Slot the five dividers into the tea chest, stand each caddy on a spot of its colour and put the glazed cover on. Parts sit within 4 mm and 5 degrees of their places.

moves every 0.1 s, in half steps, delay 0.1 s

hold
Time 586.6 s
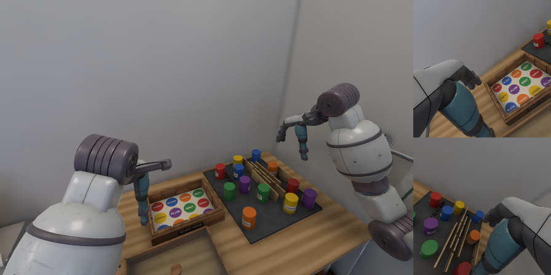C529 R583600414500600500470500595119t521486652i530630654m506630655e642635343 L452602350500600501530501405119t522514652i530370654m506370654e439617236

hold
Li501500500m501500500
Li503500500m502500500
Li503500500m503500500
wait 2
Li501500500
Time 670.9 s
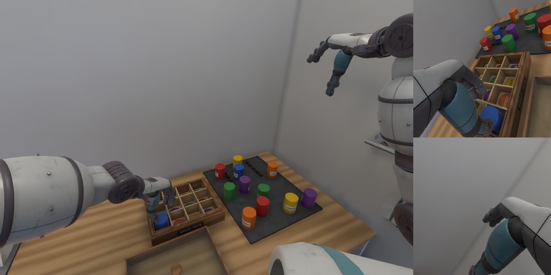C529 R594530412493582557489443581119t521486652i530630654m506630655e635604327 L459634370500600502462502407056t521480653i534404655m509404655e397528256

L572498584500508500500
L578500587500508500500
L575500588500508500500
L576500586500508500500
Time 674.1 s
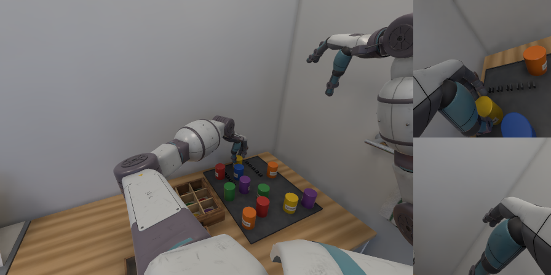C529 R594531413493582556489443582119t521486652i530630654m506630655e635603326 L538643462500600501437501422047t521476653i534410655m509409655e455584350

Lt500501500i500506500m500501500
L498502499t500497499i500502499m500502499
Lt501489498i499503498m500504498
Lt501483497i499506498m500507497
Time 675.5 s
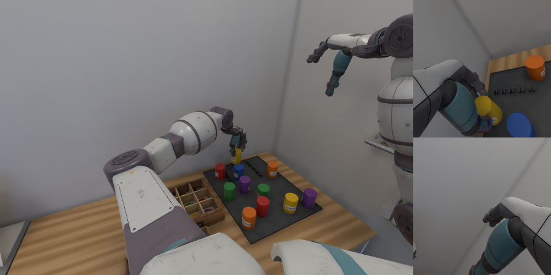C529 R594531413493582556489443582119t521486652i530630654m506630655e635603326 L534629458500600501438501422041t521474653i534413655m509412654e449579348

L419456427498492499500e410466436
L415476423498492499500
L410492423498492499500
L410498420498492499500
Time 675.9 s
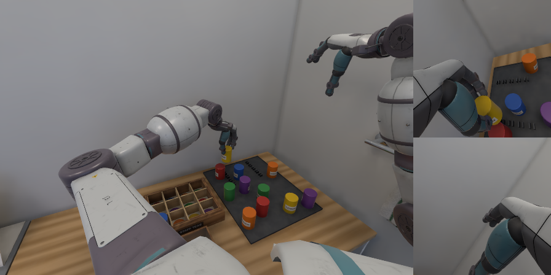C529 R594531413493582556489443581119t521486652i530630654m506630655e635604326 L519619445500600502442502418041t521474653i534413655m509412654e431572335

L408500419498492499500
L410500420498492499500
L410502420497492501500
L411502421497490501500
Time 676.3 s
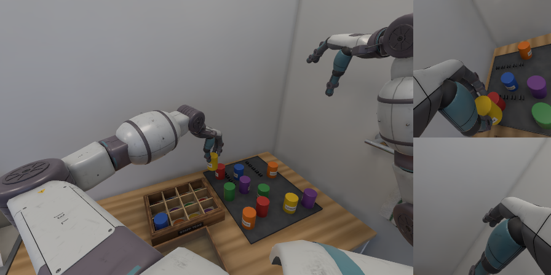C529 R594531413493582556489443581119t521486652i530630654m506630655e635604326 L502619429500600503447502415041t521474653i534413655m509412654e415566317

L410500420497490501500
L410500420498492499500
L410500420498492499500
L411500421498492499500
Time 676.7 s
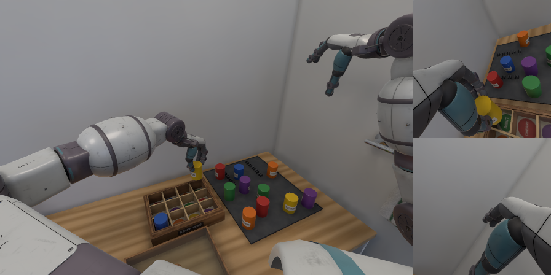C529 R594531413493582556489443581119t521486652i530630654m506630655e635604326 L484619412500600502453502412041t521474653i534413655m509412654e404556297

L411500421498490499500e469440396
L410500423498490499500e474446394
L410502423498492499500e483446399
L417504426497494501500e488448406
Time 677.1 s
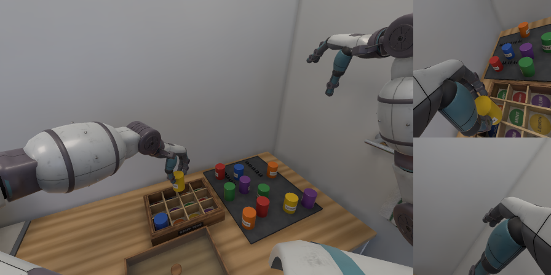C529 R594531413493582556489443582119t521486652i530630654m506630655e635604326 L467619396500600502458502409041t521474653i534413655m509412654e397543276

L429508435499494502500e495454422
L447508452500494500500
L463516468
L479512484498498499500
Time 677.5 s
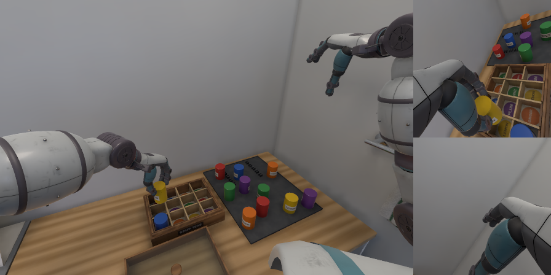C529 R594531412493582556489443581119t521486652i530630654m506630655e635604326 L452620383500600502462502407041t521474653i534413655m509412654e396534259

L491508495
hold
hold
hold
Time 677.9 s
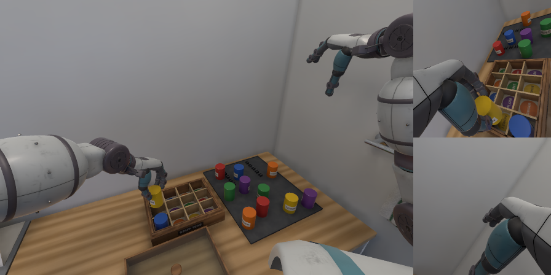C529 R594531413493582556489443582119t521486652i530630654m506630655e635604326 L449622381500600502463502407041t521474653i534413655m509412654e396532257

L500520500
L500542500498500499500
L500564500
L502570501t501488498i499506498m500506498
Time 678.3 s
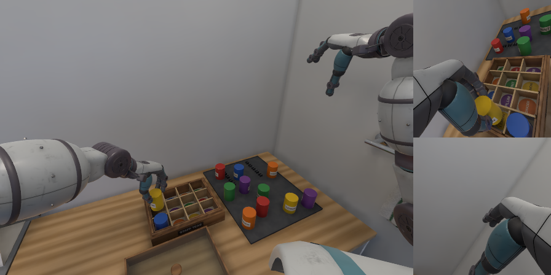C529 R594531412493582556489443581119t521486652i530630654m506630655e635604326 L450627381501600501463501407041t521474653i534413655m509412654e396533259

L503568499t500496500i500502500m500502500
L501558498t500501500i500499500m500499500e500518521
L498542499
L500528500i500499500m500499500
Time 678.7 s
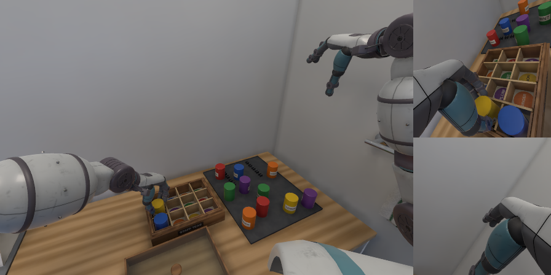C529 R594531413493582556489443582119t521486652i530630654m506630655e635604326 L450640381501600500463501407045t521476653i534412655m509410655e396536264

Lt500501500i500499500m500499500
L500504500t500503500i500497500m500497500
Lt500506500i500493500m500494500
L500500500t500504500
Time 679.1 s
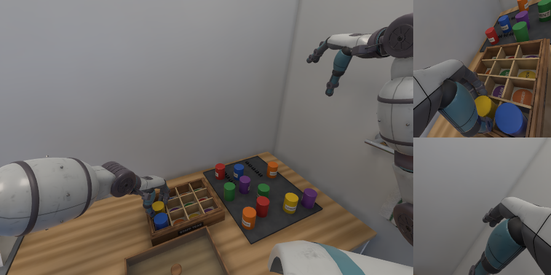C529 R594531413493582556489443581119t521486652i530630654m506630655e635604326 L450643381501600501463501407049t521478653i534409655m509408655e396537265

Lt500501500m500498500
L500488500
L500470500
L504458505m500499500
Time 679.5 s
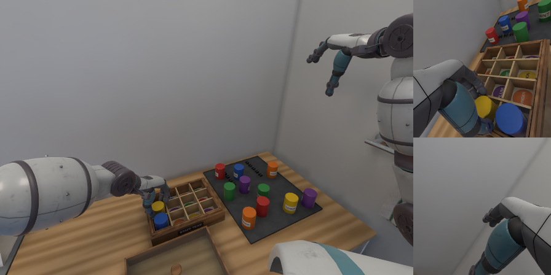C529 R594531413493582556489443582119t521486652i530630654m506630655e635604326 L450640381501600501463501407056t521480653i534404655m509404655e396536264

L510458510
L528468527
L549480548
L568492568500502500500
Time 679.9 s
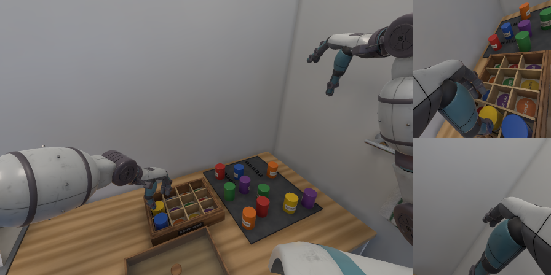C529 R594531412493582557489443581119t521486652i530630654m506630655e635604326 L453634384501600501463501407056t521480653i534404655m509403655e396536264

L579498576
L581500580500504500500
L584500579
L581500580502504501500
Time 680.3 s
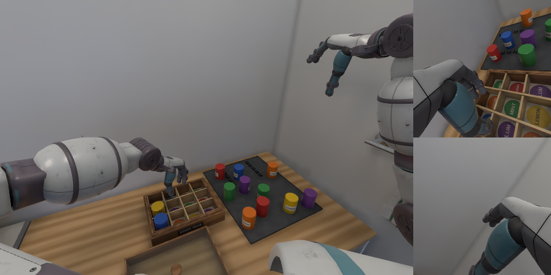C529 R594531413493582556489443582119t521486652i530630654m506630655e635604326 L468633400501600500461500408056t521480653i534404655m509403655e398546280

L582500578
L582500578502502501500
L582500578502502501500e547554593
L581500580e551546590
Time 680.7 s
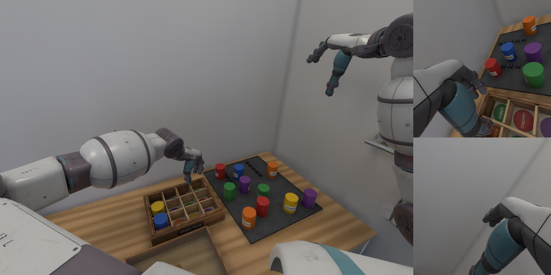C529 R594531413493582556489443582119t521486652i530630654m506630655e635603326 L484633415501600500460500408056t521480653i534404655m509403655e405558299

L581498580502504501500
L582500578
L581500577502502501500
L573504570502502501500
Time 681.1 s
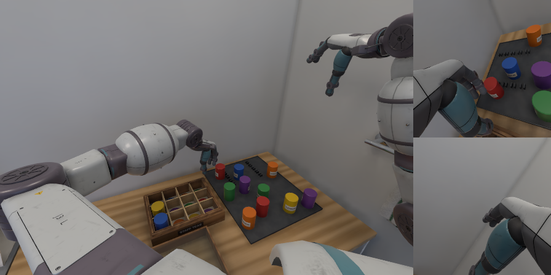C529 R594531413493582556489443582119t521486652i530630654m506630655e635604326 L500633431501600500458500409056t521480653i534404655m509403655e416568317

L564506561
L548510545
L528516527
L511516513e512502511
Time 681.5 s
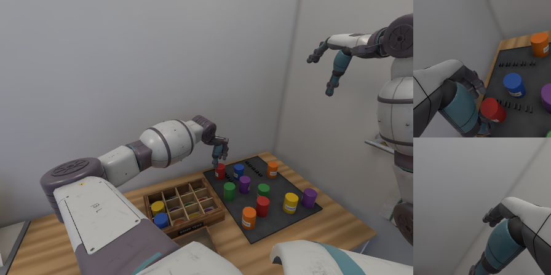C529 R594531413493582556489443582119t521486652i530630654m506630655e635604326 L512635443500600500457500410056t521480653i534404655m509403655e427574331

L503510504503502499500
hold
hold
hold
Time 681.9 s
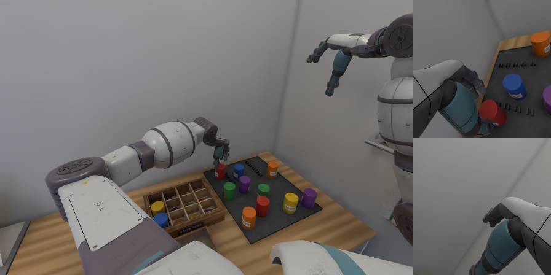C529 R594531412493582556489443581119t521486652i530630654m506630655e635603326 L513636444501600501456501410056t521480653i534404655m509403655e429574332

L500518500
L500534500499500502500t500498500i500502500m500502500
L500542500t500495500i500505500m500506500
L500532500i500505500
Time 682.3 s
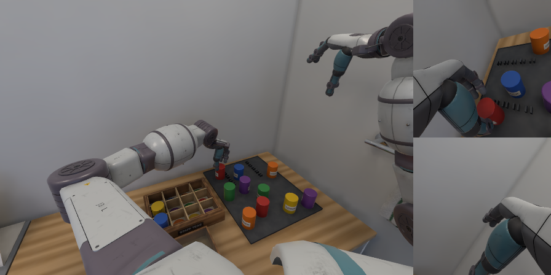C529 R594531412493582556489443581119t521486652i530630654m506630655e635604326 L513641444500600501456500410054t521479653i534405655m509405655e429576332

L500520500t500496500i500506500m500506500
L500510500t500496500i500506500m500506500
Li500506500m500501500
Li499501499m500501499
Lt501490498i499503499m500504498
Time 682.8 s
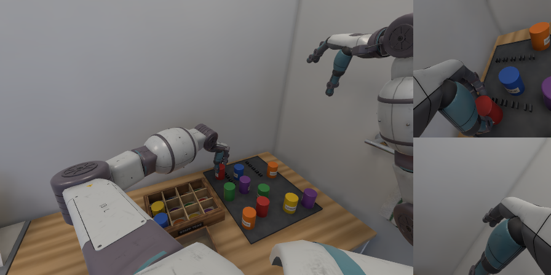C529 R594531412493582556489443581119t521486652i530630654m506630655e635603326 L513644444500600501456501410044t521476653i534412655m509411655e430577332

Lt502484497i499506498m500507497
Li499508499m500507498
Lt501484497i499509498m500509498
hold
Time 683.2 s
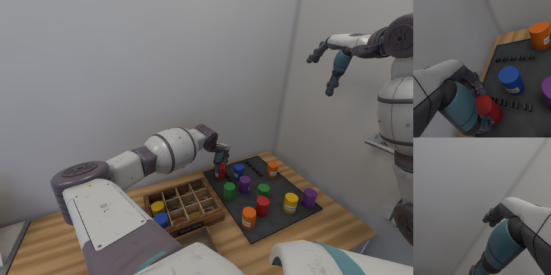C529 R594531413493582556489443582119t521486652i530630654m506630655e635604326 L513644444500600501456501410042t521474653i534412654m509412654e430577332

L500488500
L499468497
L490440492
L475418484500498500500
L453412469
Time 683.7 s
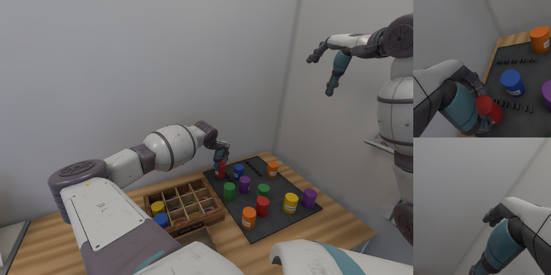C529 R594531413493582556489443582119t521486652i530630654m506630655e635604326 L513639443500600501456501410041t521474653i534412654m509412654e429576332

L433422456500498500500
L417446444500498500500e434452429
L408464439
L404480435498496499500
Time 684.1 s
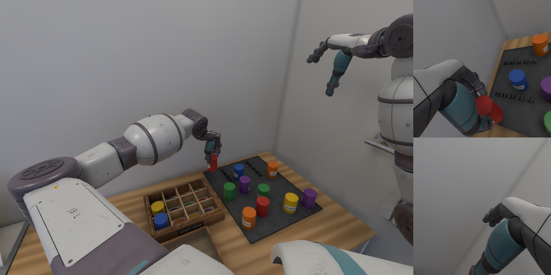C529 R594531413493582556489443581119t521486652i530630654m506630655e635604326 L501624435499600502458501409041t521474653i534412654m509412654e419567322

L402490434
L400496433
L400498433498498499500
L400498433498496499500
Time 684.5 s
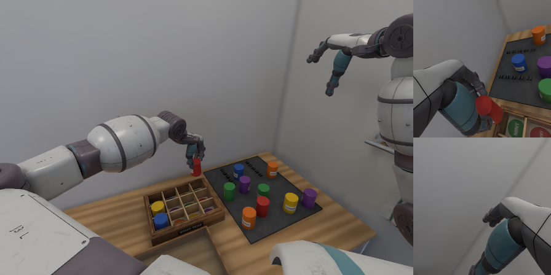C529 R594531413493582556489443581119t521486652i530630654m506630655e635604326 L482621422500600502459501409041t521474653i534412654m509412654e407559304

L402498434
L402498434499496502500
L404498435e474454407
L411500439
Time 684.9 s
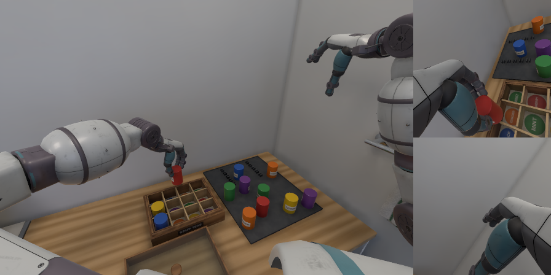C529 R594531413493582556489443581119t521486652i530630654m506630655e635604326 L462620408500600502462501408041t521474653i534412654m509412654e399548285

L422502447498498499500
L438504459
L457504471
L475504484
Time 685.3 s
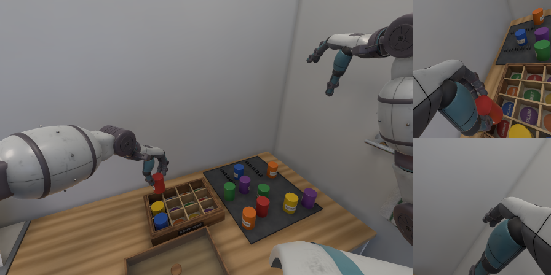C529 R594531412493582556489443581119t521486652i530630654m506630655e635604326 L446621397499600501463501407041t521474653i534412654m509412654e396541270

hold
hold
hold
hold
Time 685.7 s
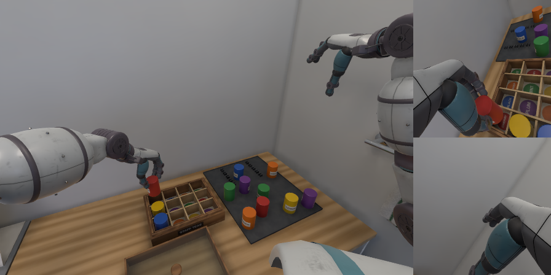C529 R594531413493582556489443582119t521486652i530630654m506630655e635604326 L443621395499600501463501407041t521474653i534412654m509412654e396540267

L499518502499498502500
L498542503
L498564503
L499572502t500488498i499506499m499506499
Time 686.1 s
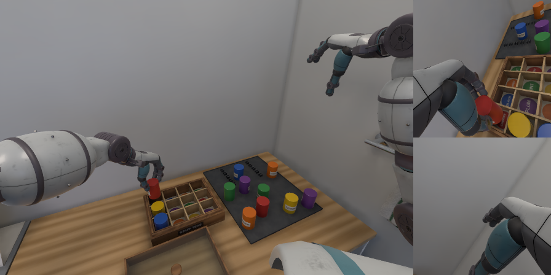C529 R594531412493582556489443581119t521486652i530630654m506630655e635604326 L443627396499600500464500407041t521474653i534412654m509412654e396540269

L500570500t500496500i500502500m500502500
L500560500t500501500i500499500m501500500
L501544498m500499500
L501528498i500499500
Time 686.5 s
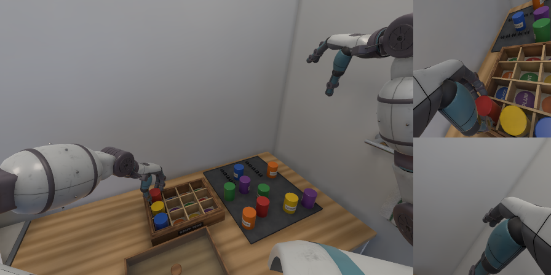C529 R594531413493582556489443582119t521486652i530630654m506630655e635604326 L443640396499600500464500407044t521476653i534411655m510411655e397542273

L498512499t500500499i500499500m500499500
Lt500503500i500497500m500497499
L500500500t500505500i500494500m500494499
hold
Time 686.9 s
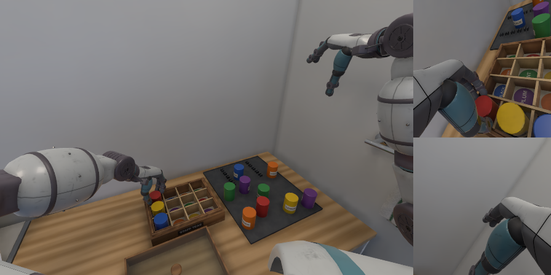C529 R594531413493582556489443581119t521486652i530630654m506630655e635604326 L443642396499600500464500407049t521478653i534409655m509409654e397543274

Lt500501500m500497500
L500490500e498504495
L500472500e498502487
L515458506500502500500i500499500m500499500
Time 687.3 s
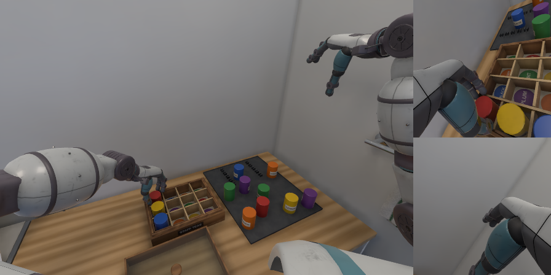C529 R594531413493582556489443581119t521486652i530630654m506630655e635604327 L443640396499600501464500407055t521480653i534405655m509404654e397543273

L539458513
L569468525500504500500
L592482533500504500500
L607492539500506500500
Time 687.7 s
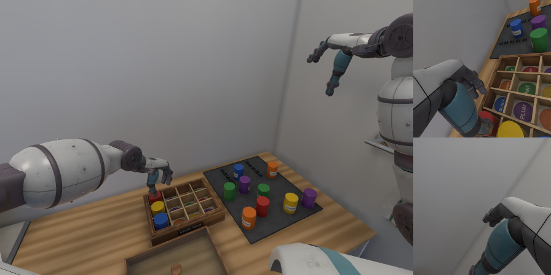C529 R594531412493582556489443581119t521486652i530630654m506630655e635604327 L452634399499600501462500408056t521480653i534404655m509404654e397544275

L610498541500506500500
L611500539500506500500
L611500539501506498500
L611500539
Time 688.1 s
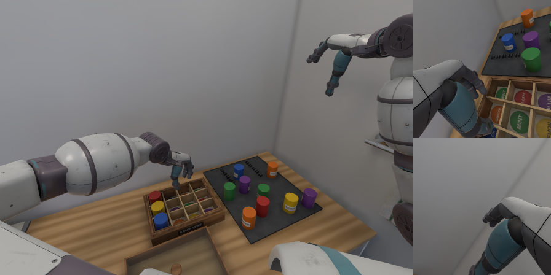C529 R594531413493582556489443582119t521486652i530630654m506630655e635604327 L474633407499600500458500409056t521480653i534404655m509404654e401552289

L611500539502506501500e536540580
L611500539502506501500
L610498541503506499500
L609502538501506498500
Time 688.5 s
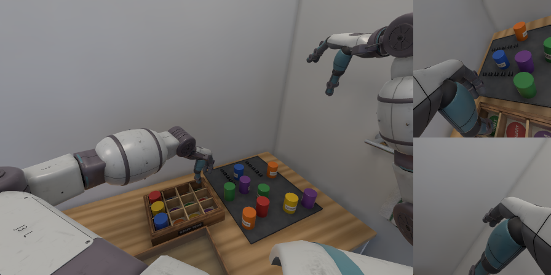C529 R594531413493582556489443581119t521486652i530630654m506630655e635603327 L496633415499600501455500411056t521480653i534404655m509404654e408561305

L611500539500506500500
L611500539500506500500
L611502539e566532578
L611500539503504499500
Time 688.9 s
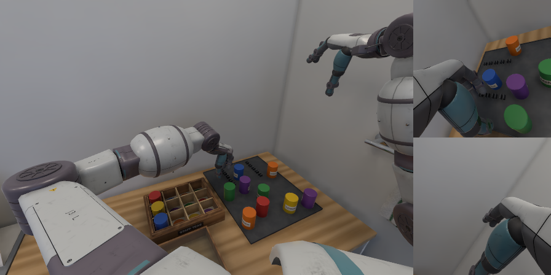C529 R594531413493582556489443582119t521486652i530630654m506630655e635604326 L517633423499600500452500412056t521480653i534404655m509404654e419569322

L611500539503506499500
L609500538501508498500
L609500538500506500500
L609500538502506501500e587516567
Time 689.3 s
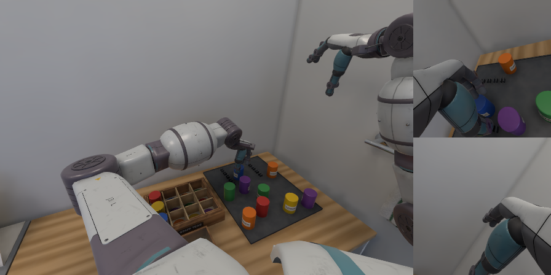C529 R594531412493582556489443582119t521486652i530630654m506630655e635604326 L539633431500600500448500415056t521480653i534404655m509404654e433575336

L611500539
L608500540503506499500
L609502538501506498500
L600502535
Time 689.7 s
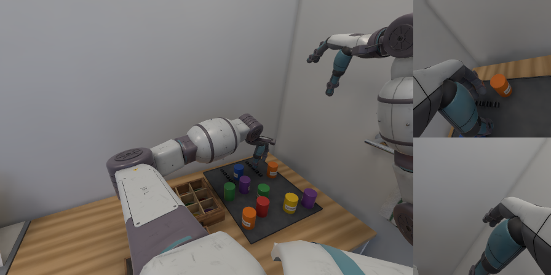C529 R594531413493582556489443582119t521486652i530630654m506630655e635603326 L561634439500600501445500417056t521480653i534404655m509404654e451579349

L588504531503504499500
L565510523e559504526
L542516514
L519514506
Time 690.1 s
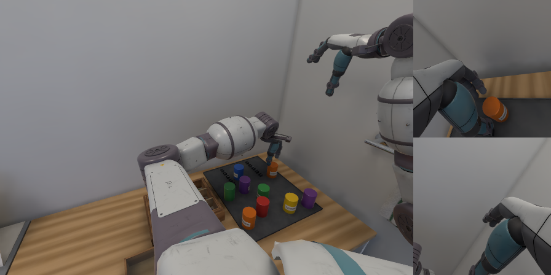C529 R594531413493582556489443582119t521486652i530630654m506630655e635603326 L578635445500600501443501418056t521480653i534404655m509404654e467582357

L506508501500502500500
hold
hold
L500500500
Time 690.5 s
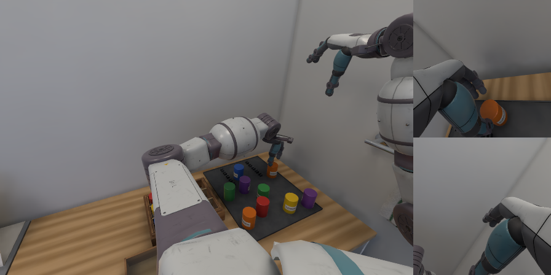C529 R594531413493582556489443581119t521486652i530630654m506630655e635604326 L579636446500600501442501418056t521480653i534404655m509404654e470582358

L500504500
L501518498
L502534497t500498500i500502500m500501500
L502540497t500495500i500505500m500504500
L501534498501500498500
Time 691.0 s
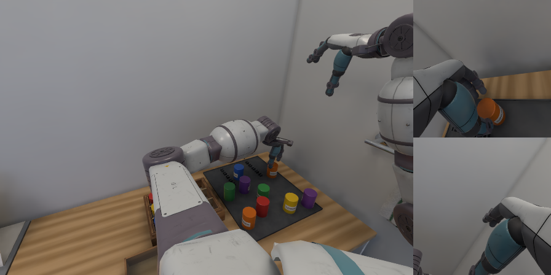C529 R594531412493582556489443581119t521486652i530630654m506630655e635604326 L579641446500600501442501418054t521479653i534405655m509404654e470583358

L502520501t500496500i500505500m500504500
Lt500497500i500505500m500504500
L500502500t500497500i500505500m500504500
Lt500502500i499500500m500504500
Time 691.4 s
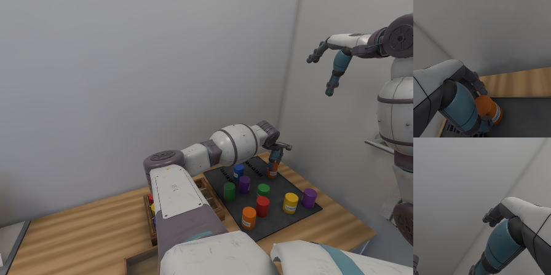C529 R594531413493582556489443582119t521486652i530630654m506630655e635604326 L580644446501600501442502418045t521475653i534411655m509409654e470586357

Lt501497500i499501500m500501500
Lt501490498i499504499m500502499
Lt501483497i499508498m500505498
Lt501484497m500506498
Lt501484497i499509498m500507498
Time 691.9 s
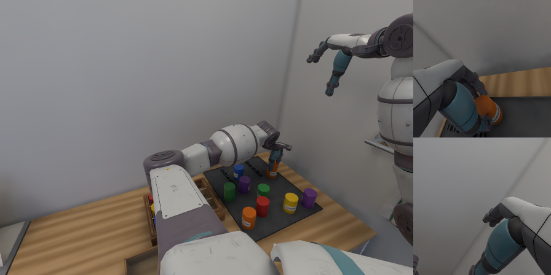C529 R594531413493582556489443581119t521486652i530630654m506630655e635604326 L580644446501600501442502418042t521473653i533412654m509411654e470586357

hold
L500496500
L498478499
L495456497
L484428489500498500500e477464501
L467414477
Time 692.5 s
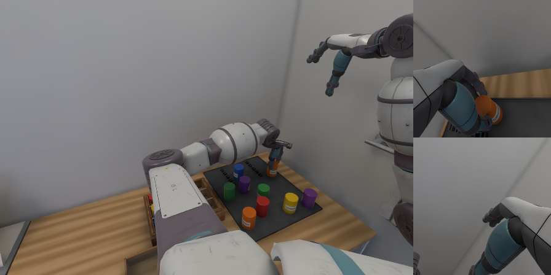C529 R594531413493582556489443582119t521486652i530630654m506630655e635604326 L579640445501600501442502418042t521473653i533412654m509411654e470585357

L443414463500496500500
L424434451498494499500
L410456443497494501500
L403474439497494501500e404478446
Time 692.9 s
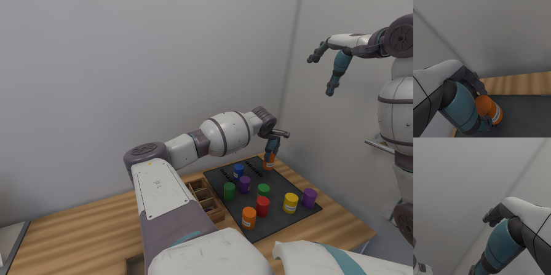C529 R594531413493582556489443581119t521486652i530630654m506630655e635604326 L570625439501600502445502417042t521473653i533412654m509411654e458578354

L402488438497494501500e402474441
L400494437498494499500
L401498436497494501500
L401500436499494502500
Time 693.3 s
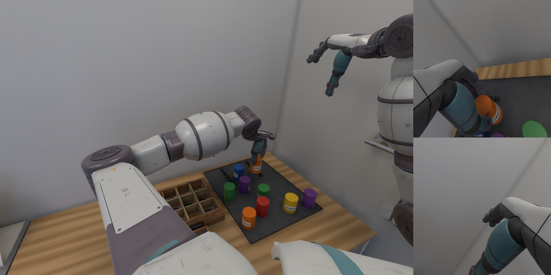C529 R594531413493582556489443582119t521486652i530630654m506630655e635604326 L551621426501600502448502415042t521473653i533412654m509411654e439573342

L401500436499494502500
L400500437498494499500
L400498437498494499500
L401498436497494501500
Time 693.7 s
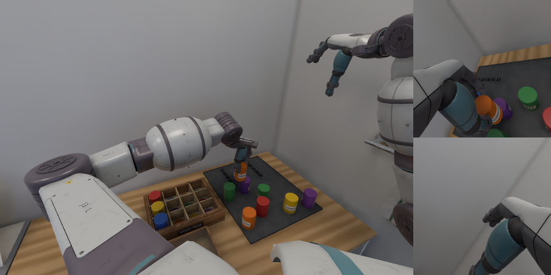C529 R594531413493582556489443581119t521486652i530630654m506630655e635604327 L531621413500600502452502412042t521473653i533412654m509411654e422569326

L401500436497494501500
L401498436498494499500
L400500437500494500500
L401498436499494502500
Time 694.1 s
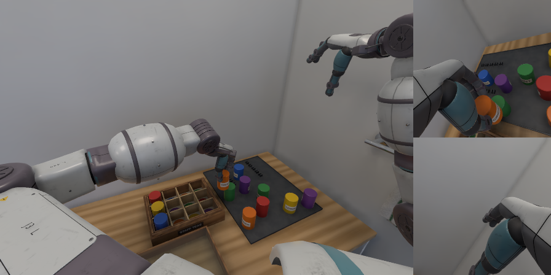C529 R594531413493582556489443581119t521486652i530630654m506630655e635604327 L511621400500600502455502411042t521473653i533412654m509411654e408560306

L401500436497494501500
L403498436498494499500
L402500438498494499500e469444387
L405498440499494502500e476450391
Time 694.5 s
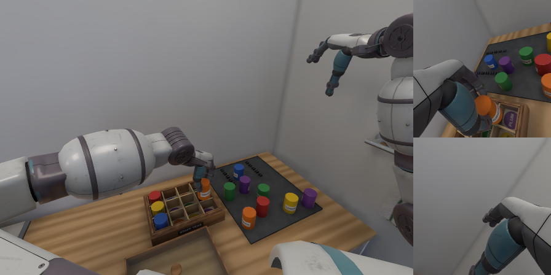C529 R594531413493582556489443581119t521486652i530630654m506630655e635604327 L492621387500600502459502409042t521473653i533412654m509411654e399548284

L414500445497494501500e484456402
L428502453497496501500e492460420
L450504467
L468504480500498500500
